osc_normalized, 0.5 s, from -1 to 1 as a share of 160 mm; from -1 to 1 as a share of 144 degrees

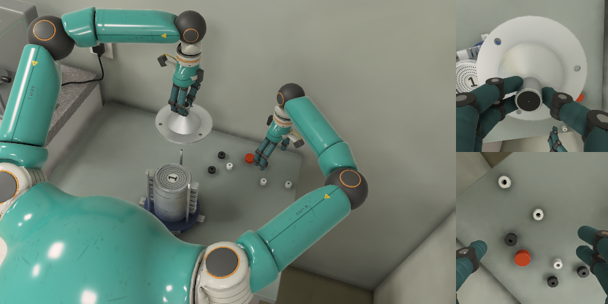R 584 -218 126, 0 0 -100, -91 41 1, 96, tips 0 -57 146, 12 56 147, -12 56 147. L 487 37 294, -1 0 -100, 99 -13 -1, 16, tips 0 16 144, 12 -17 146, -12 -17 146. Base. Camera -238 -270 999, 65 15 -74, 35 -93 12

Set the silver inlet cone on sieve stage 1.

[-0.058, -0.008, -0.313, -0.001, 0.000, -0.078, -0.53, 0.000, 0.000, 0.000, 0.000, 0.000, 0.000, 0.000, 0.000, 0.000, -0.660, -0.154, -0.008, 0.001, 0.004, -0.009, 0.97, 0.000, 0.000, 0.000, 0.000, 0.000, 0.000, 0.000, 0.000, 0.000, 0.000, 0.000, 0.000]
